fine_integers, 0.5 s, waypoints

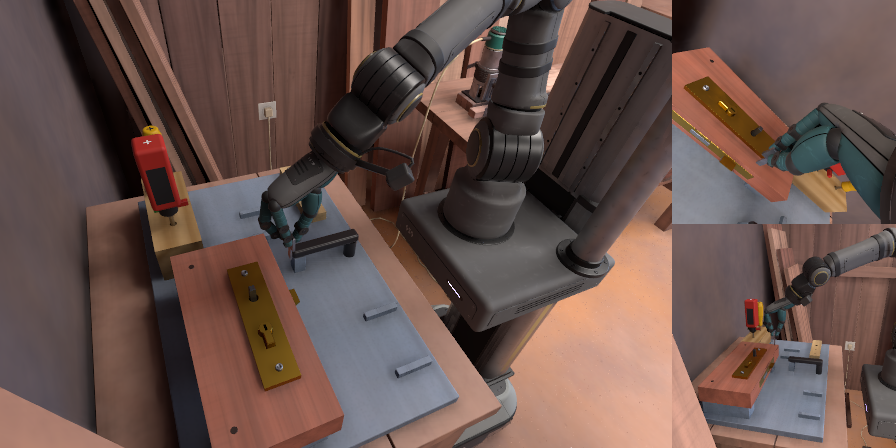R 469 75 1033, 6 0 -100, 100 -1 6, 0, tips 12 31 105, 18 43 106, 3 45 105. Base. Camera 590 432 1420, -33 -64 -69, -92 40 7
46949,7459,103306,22018,21802,587,0,1228,3129,10501,1751,4276,10568,342,4452,10465,0,0,0

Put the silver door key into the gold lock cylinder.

52179,14654,101750,22026,21719,709,0,1331,3985,10199,1735,3709,10365,353,4262,10376,12,-34,-3
